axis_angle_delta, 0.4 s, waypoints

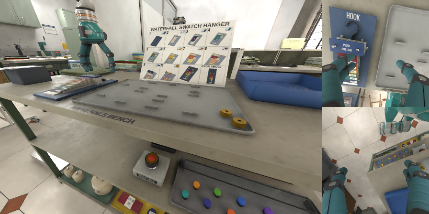R 287 -240 256, 0 -1 -100, 0 100 -1, 126, tips 0 -75 146, 12 74 147, -12 74 147. L 337 555 82, 0 0 -100, 47 -88 0, 95, tips 0 58 146, 12 -55 147, -12 -54 147. Base. Camera 161 61 138, 66 60 -45, 67 -74 0

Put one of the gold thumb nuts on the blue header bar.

right position: 0.0 0.0 0.0; index: 0.0 0.0 0.0
left position: 2.3 -11.8 -0.5; rotation: -0.03 0.00 1.00 12.0; gripper: 6.8; thumb: 0.0 -1.2 0.0; index: 0.0 1.9 -1.1; middle: 0.0 1.9 -1.2
base: 0.0 0.0 0.0
